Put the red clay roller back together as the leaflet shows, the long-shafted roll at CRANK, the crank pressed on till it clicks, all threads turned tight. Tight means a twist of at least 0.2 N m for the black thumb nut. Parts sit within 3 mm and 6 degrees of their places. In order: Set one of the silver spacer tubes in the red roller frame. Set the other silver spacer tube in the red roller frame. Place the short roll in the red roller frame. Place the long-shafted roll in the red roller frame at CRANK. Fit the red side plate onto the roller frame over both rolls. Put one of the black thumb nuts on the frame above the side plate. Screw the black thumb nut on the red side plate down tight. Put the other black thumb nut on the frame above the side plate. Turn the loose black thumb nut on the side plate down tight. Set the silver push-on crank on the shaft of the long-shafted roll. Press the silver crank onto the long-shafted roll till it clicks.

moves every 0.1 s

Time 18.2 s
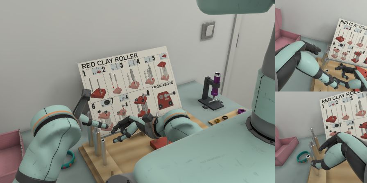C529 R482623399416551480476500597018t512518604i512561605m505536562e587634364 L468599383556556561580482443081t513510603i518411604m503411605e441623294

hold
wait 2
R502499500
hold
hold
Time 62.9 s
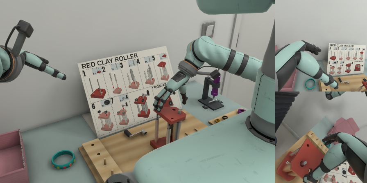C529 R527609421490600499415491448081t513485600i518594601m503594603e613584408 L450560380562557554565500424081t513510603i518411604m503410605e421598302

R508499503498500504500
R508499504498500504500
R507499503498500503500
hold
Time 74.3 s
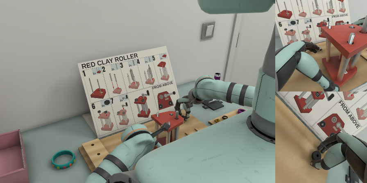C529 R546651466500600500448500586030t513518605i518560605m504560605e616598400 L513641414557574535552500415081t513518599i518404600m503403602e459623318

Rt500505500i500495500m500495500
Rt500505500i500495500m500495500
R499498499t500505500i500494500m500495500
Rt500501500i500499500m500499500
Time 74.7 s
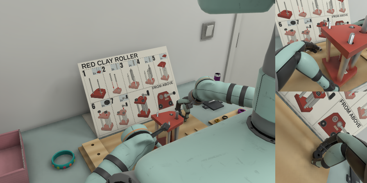C529 R546651466500600500448500586021t513521605i518556606m504555606e616598400 L514641414557574535552500415081t513518599i518404600m503403602e459623318

Rt500506498i500497499m500498499
Rt501512496i500494497m500497498
Rt501515496i500491497m500496498
R500496498m500495498 L501499499
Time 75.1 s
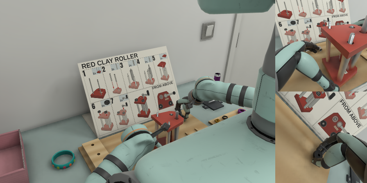C529 R546651466500600500448500586019t513523604i518555605m503555605e616598400 L514641414557574535552500415081t513518599i518404600m503403602e459623318

R500487498 L505505501
R499478496500499500500 L509510503
R497472489500494500500 L511512504
R496468481500489500500 L511513505t500497502i500502502m500503502
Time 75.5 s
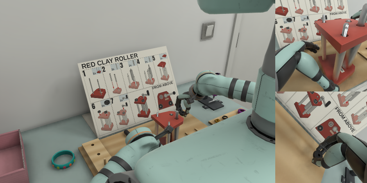C529 R545643463500600500445500583019t513523604i518555605m503555605e618595401 L517645416557575534552500415081t513518599i518404600m503403602e462623319

R495468474500485500500 L510512505t500495503i500505503m500505503
R493470470500483500500 L509510503i500506504m500505503
R493470470499482500500 L505505501t500494502i500508503m500506502
R493470470499482500500 Lt500494502i500507502m500506501
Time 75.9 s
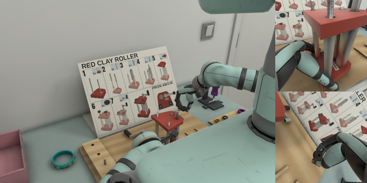C529 R543630452500600501426500567019t513523604i518555605m503555605e625587401 L521650418557575535552500415081t513513602i518409603m503409605e466623320

R492470469499482500500 Lt500495502i500501501m500505501
R492470469499482500500 Lt500501500m500505501
R494470469499482500500e505487500 Lt500493502i500505502m500503501
R494470469499482500500 Lt500476504i500518504m500509501
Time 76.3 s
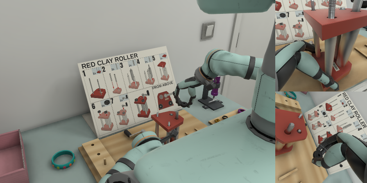C529 R541618439500600501411500545019t513523604i518555605m503555605e629579400 L520650418557574535552500415081t513513602i518411604m503412605e466623321

R493470469499482500500 Lt501459502i499529504m500515501
R493470470499482500500 Lt501454500i499530503m500517500
R493471470499482500500 Lt500454499
R493471470499482500500 Lt499453499i500527502
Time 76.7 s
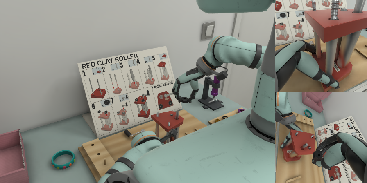C529 R538605426501600501402500520019t513523604i518555605m503555605e630572401 L520650418558574534552499415081t515511603i517417606m503415606e466623321

R492474473499482500500
R489480478499482500500
R484489486499482500500
R479499494500482501500 Lt496457498
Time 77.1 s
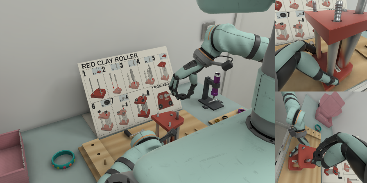C529 R533598416501600500400501492019t513523604i518555605m503555605e625571405 L520649418558574534552499415077t517507604i517418606m503417606e466623321

R474510504500482501500
R471519512499483500500 Lt494457497
R470523515500484500500
R473524514501485501500
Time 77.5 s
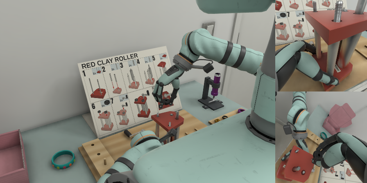C529 R520605421501600499406500466019t513523604i518555605m503555605e608580411 L520649418558574534552499415077t516507604i517418606m503416606e466623321

R482521509501490500500
R492516504501496500500 Lt493457497m501514499
R498509501
hold
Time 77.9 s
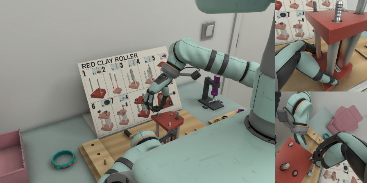C529 R515613423501600500410500457019t513523604i518555605m503555605e601585412 L520649418558574534552498415077t516507604i517418606m503416606e466623321

Lt492457497i501525501
hold
hold
hold
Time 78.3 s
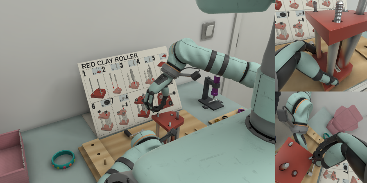C529 R515613423500600500410500457019t513523604i518555605m503555605e601585412 L520649418558574534552498415077t516507604i518418606m504416606e466623321

R502498499 Lt491457497
hold
hold
hold
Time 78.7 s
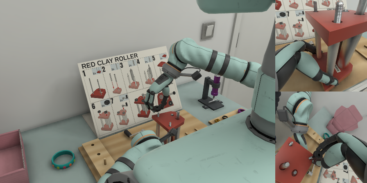C529 R515613423500600500410500457019t513523604i518555605m503555605e602585411 L520649418559574534552498415077t515507604i518418606m504416606e466623321

R501500499
R503501498 Lt490457497m501514499
R504502498
R503503498
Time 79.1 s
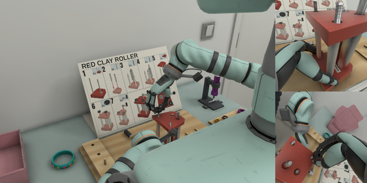C529 R517614423500600500410500457019t513523604i518555605m503555605e603585411 L521649418559574534552498415077t515507604i518418606m504416606e466623321

R502503498
R501503498
R500504499
R500504499
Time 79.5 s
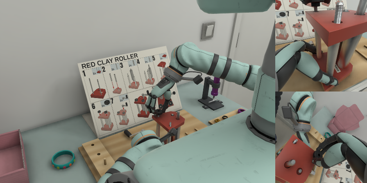C529 R517617423500600500410500457019t513523604i518555605m503555605e603586410 L521649418559574534552498415077t515507604i518418606m504416606e466623321

R500502498
hold
R500499499 Lt489457497i500524502
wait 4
R499499499
hold
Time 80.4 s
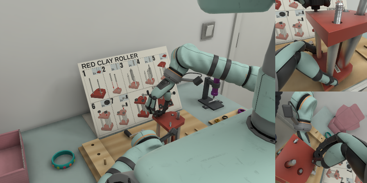C529 R517617423500600500410500457019t513523604i518554605m503555605e603587410 L521649418559574533552497415077t515507604i518419607m504416606e466623321

hold
R499499499500523500500e510504495
R499499500500546500500
R499499500501553500500t501512496i498493498e518499494
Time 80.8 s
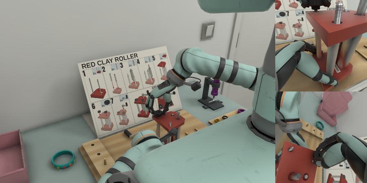C529 R517617423501600500400501501019t513523604i518554605m503554605e608587409 L521649418559574534552497415077t514507604i519418607m504416606e466623321

R499499499501554500500t501512497
R499499499500553501500
R499499500500553501500t501511497i500494498
R499499500501554500500e472503509
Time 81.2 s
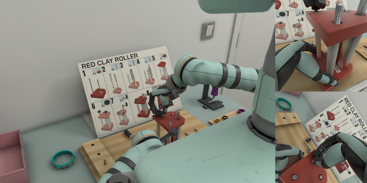C529 R516618423500600499433501574019t513522604i517554605m503554605e607586409 L521649418559574533552497415077t514507604i519419607m505416606e466623321

R499499499501554500500t501509498i500496499m501497499
R499499499500554500500t500503500i499499500m500499500 Lt488457497i500523502m501515500
R499498499500547499500t500499500i499501500m500501500
R499498499501508499500i500501500m500501500
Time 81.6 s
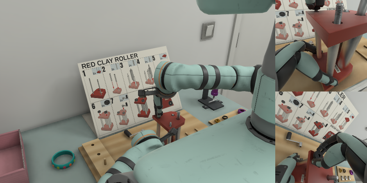C529 R516617424500600500494500600022t513521605i517555605m503555605e591583414 L521649418559574533552497415077t514507604i519419607m505416606e466623321

R500499498500467499500t501498500i500502500m500502500
R502499498499450499500t501498500i500503500m500502500
R502499499500446500500t500496500i500505500m500505500
R501498499500445501500t499496500m500505500
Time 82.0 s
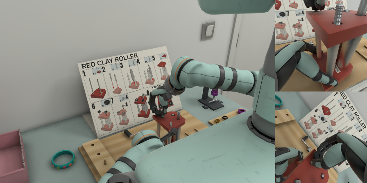C529 R516618423502600500428501570028t514518605i517559605m503559605e604588410 L521649418559574534552497415077t514507604i519419607m505416606e466623321

R500498499500445501500t499498500
R500498499500445501500i501502500
R500498499499446501500t499505500i501498500m500497500e497502500
R500498500498446501500t500506500i500496500m500495500
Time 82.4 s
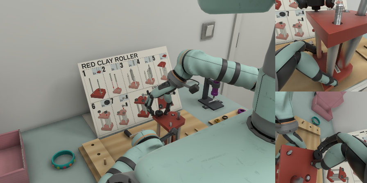C529 R517618423502600501400502494029t513519605i518560605m503560605e609588408 L521649418559574534552497415077t514507604i519419607m505416606e466623321

R499498499499453501500t500506500m500495500
R498497499499492501500t500505500i500496500m500495500
R499498498499533500500t500500499i500496501m500495500e514501495
R500498497500550500500t500500499i500496500m500495500
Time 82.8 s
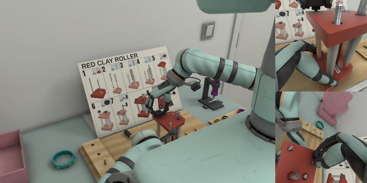C529 R517618424501600500400501501022t512520605i518556606m503554605e608587409 L521649418559574533552497415077t514507604i519419607m505416606e466623321

R499497498500553501500i500501500m500495500
R499498498500554501500t501506499i500498499m500500499e496501501 Lt490457497
R498499499500555500500t502511498i500496499m500500499
R498499499501554500500t502515497i500492498m500497498
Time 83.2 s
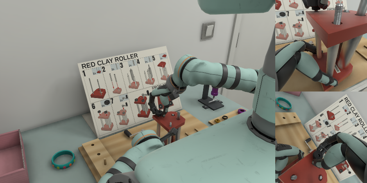C529 R516618423501600499433501574021t511521604i518555605m503555605e607587409 L521649418559574534552497415077t514507604i519419607m505416606e466623321

R499498499501554500500t502509498i500495499m500497499
R499498499500555499500t501502500i500499500m500499500
R498498499501547499500t500498500i500501500m500500501
R498497499501508499500t500497500i500502500m500501500
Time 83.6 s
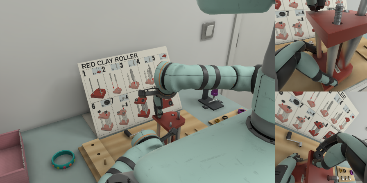C529 R516618424500600500494500600022t511520604i518555605m503556606e591583414 L521649418559574533552497415077t514507604i519419607m505416606e466623321

R500498498500467499500t501497500i500503500m500501500 Lt491456497i499522501
R502499498500450500500t500497500i500504500m500502499
R502498499501446500500t500497500i500504500m500503500
R501498499500445500500t500499500i500503500m500505500
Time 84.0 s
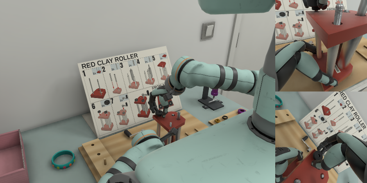C529 R517618423502600500428501569029t511517604i518560605m503558606e604588410 L521649418559574534552497415077t513507604i519419607m505416606e466623321

R500498499500445501500t501500500m500504500e521501492
R499498499499446501500t501500500i500501500
R500498499499446501500t501503500i500497500m500495499
R500498500499446501500t501505500i500495500e485502504
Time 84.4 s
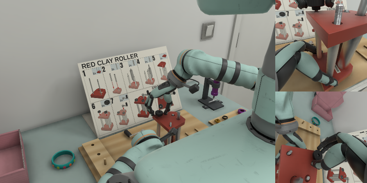C529 R517618423501600501400501494028t512518604i518559605m503559605e609587409 L521649418559574533552497415077t514507604i519419607m505416606e466623321

R499498499499450501500i500495500m500494500
R499497499499469501500t500504500i499495500m500495500
R499498498499489500500t500499500i499494500m500495500
R499498498t499499500i500499500m500495500 Lt492456497m500515499
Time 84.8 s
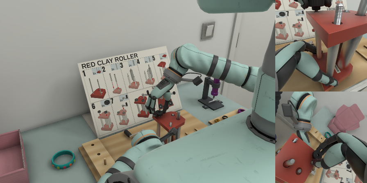C529 R517617423500600500410500457022t513519605i518555606m503553605e603587410 L521649418559574533552497415077t514507604i519419607m505416606e466623321

Rt499501500i500498500m500499500
R500499499500504500500t500507499i500496499
R501499499500523500500t500512498i500493498m501499499
R501499498500543500500t501512497m501497498
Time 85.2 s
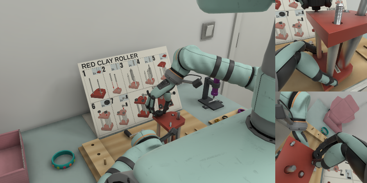C529 R517618424501600500402501481020t512521605i518554606m503553606e605587410 L521649418559574533552497415077t514507604i519419607m505416606e466623321

R501499497500552500500i499493497e518498494
R500499497500553500500t502511497i499492497m500496498
R499499498501554500500i499492498
R499499499501554500500t503511497e483503506
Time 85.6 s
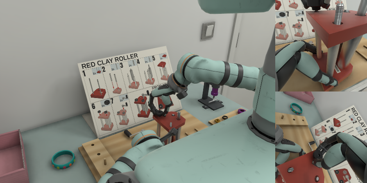C529 R517618423501600500419501558020t512521604i518554605m503554605e609586409 L521649418559574534552498415077t514507604i519419607m505416606e466623321

R499499499500554500500t503511498
R499499498500554500500t503508498i500494498m500496499
R499498498501554499500t501502500i500498500m500499500
R498498498501547499500t500499500i500500499m500501500
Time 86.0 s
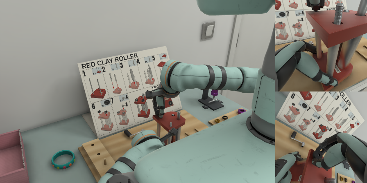C529 R517618423500600499487501599021t512521604i518555606m503555606e595584413 L521649418559574534552497415077t514507604i519419607m505416606e466623321

R498499498501508499500t499498500i500501500m500501500
R499499498501467499500t499497500i500502500m500501500
R502498498500450500500t500497500i500502500m500501499
R502498499500446500500t500496500i500506500m500506499
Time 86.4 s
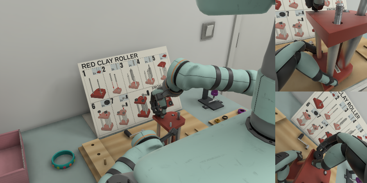C529 R517618423501600499444501583026t512519604i518557606m503557605e600587411 L521649418559574534552497415077t514507604i519419607m505416606e466623321

R501499499501445500500t501498500
R500499500500445501500m501505500e521502491
R500498500499446501500m501501500
R500498500500446501500t500503500i499496499m500498500 Lt493456497i499521502
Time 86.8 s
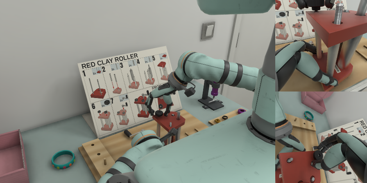C529 R517618423501600500401501515032t512517604i518562606m504562605e610587408 L521649418559574534552497415077t514507604i519419607m505416606e466623321

R500498500500446501500t500505500i499494499m500496500e485502505
R499498499499453501500i500495500m500496500
R499498498499491501500t500504500i500496500m500496500
R499498498500533500500t500499500i500496500m500496500
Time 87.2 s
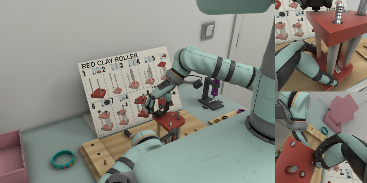C529 R517618423501600500402501481024t512520604i518556605m504557605e606587409 L521649418559574533552497414077t514507604i519419607m505416606e466623321

R500498498500550499500i500495500m500496500e516497495
R500498499500553500500i500501500m500496500
R499499500500554500500t501503500i500499500m500500499
R499499499500554500500t501507499i499496499m500499499
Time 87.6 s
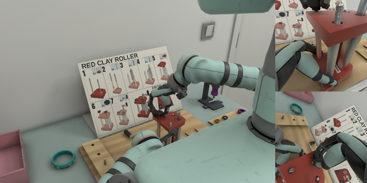C529 R517618423501600499419501558022t513521604i518555606m504556605e609586409 L521649418559574534552498414077t514507604i519419607m505416606e466623321

R499499499501554500500t501511498i499493498m500498499e472503509
R500498500501554500500t501508498i500495498
R500498500501554499500t500501500i500499500m500499500
R500498499501547499500t500498500i500501500m500501500
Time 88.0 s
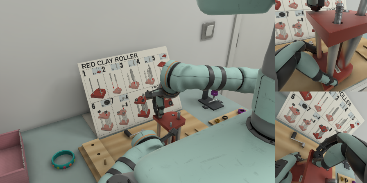C529 R516618423499600499487501599022t513522604i518556606m503557605e595584413 L521649418559574534552498414077t514507604i519419607m505416606e466623321

R499498499501508499500t500497500i500502500
R500498499500467498500t500496500i500502500m500502500
R502499498500450499500t500496500i500503500m500502500
R502499499500446500500i500505500m500503500
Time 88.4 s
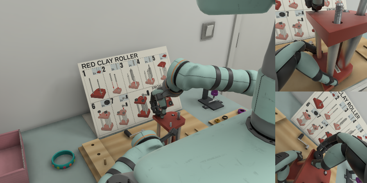C529 R517618423501600499444501583028t513518604i518558605m503559605e600587411 L521649418559574534552498415077t514507604i519419607m505416606e466623321

R501498499500445500500
R500498500500445501500m500502500
R500499500500446501500e510502495
R500498500500446501500t500503500i500497500m500497500
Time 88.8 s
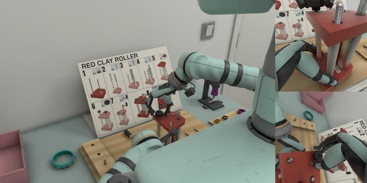C529 R517618423501600501401501515032t513517604i518562605m503561605e610587408 L521649418559574534552498414077t514507604i519419607m505416606e466623321

R500498499499446501500t500505500i500495500m500495500
R499498499499449500500i500495500m500495500
R499498499499468501500t500504500i500495500m500495500
R499498498499489501500t500499500i500495500m500495500
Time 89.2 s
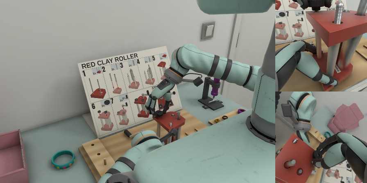C529 R517618423500600500409500457022t513521604i518556606m503555605e604587410 L521649418559574534552498414077t514507604i519419607m505416606e466623321

Ri500495500m500495500
Rt499501500i500499500m500499500
R500498499500504499500t500506499i499498499 Lt492456497i500520502
R500499499500523499500t500511498i499495498m500499499e511503495
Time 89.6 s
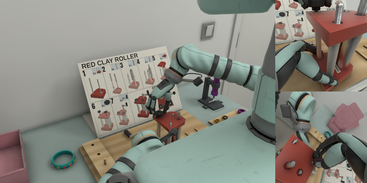C529 R517618423501600500407501464021t513521604i518554605m503554606e604586410 L521649418559574534552498414077t514507604i519419607m505416606e466623321

R500500499500543500500t501513497i499493498m500497498
R500499499501552500500t501511497m500496498
R500499499501553500500t501511497i500493498m500495498e508498498
R499499499500553501500t501510498i500492498
